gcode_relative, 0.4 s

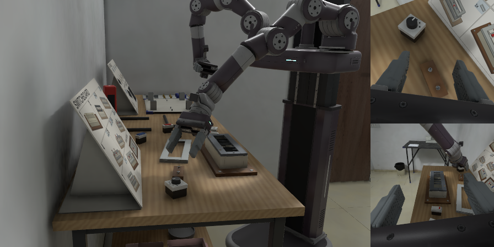R 255 -260 262, 50 86 -7, 85 -48 21, 94. L 690 88 85, 71 25 -66, 32 -95 -2, 69. Base. Camera 1261 798 398, -61 -75 -25, -78 63 2

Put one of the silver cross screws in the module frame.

T2 G91 G1 X12.3 Y0.8 Z-11.6 A-0.2 B0.0 C-4.1 S68.9
